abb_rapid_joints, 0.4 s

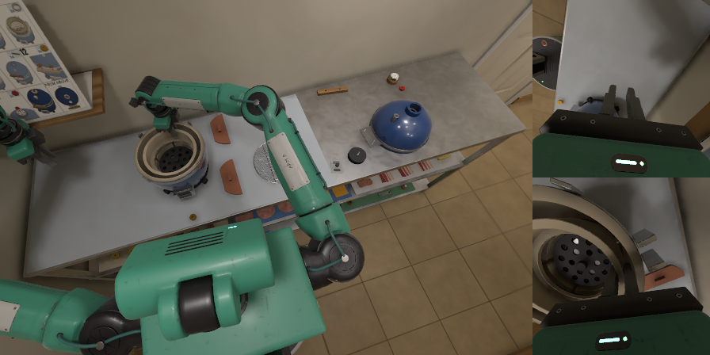R joints 105 -5 -112 57 -64 79 164, 676 105 152, 0 0 -100, 95 -30 -1, 11. L joints 114 63 -99 90 -79 103 -49, 585 450 281, -1 0 -100, 97 23 -1, 19. Torso joints 578. Base. Camera 45 -76 940, 40 -11 -91, -29 -96 -1
T_ROB_R: MoveAbsJ [105.1,-5.5,-112.5,56.6,-63.7,79.0,164.0], vmax, fine, tool0;
T_ROB_R: g_MoveTo 11.1;
T_ROB_L: MoveAbsJ [114.3,63.1,-98.6,90.4,-78.9,103.1,-48.9], vmax, fine, tool0;
T_ROB_L: g_MoveTo 19.2;
Set_torso [577.8];
Set_base [0.0,0.0,0.0];

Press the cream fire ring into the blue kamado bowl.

T_ROB_R: MoveAbsJ [104.2,-5.6,-112.4,55.9,-63.3,79.2,163.5], vmax, fine, tool0;
T_ROB_R: g_MoveTo 0.1;
T_ROB_L: MoveAbsJ [114.3,63.1,-98.7,90.5,-78.9,103.1,-48.8], vmax, fine, tool0;
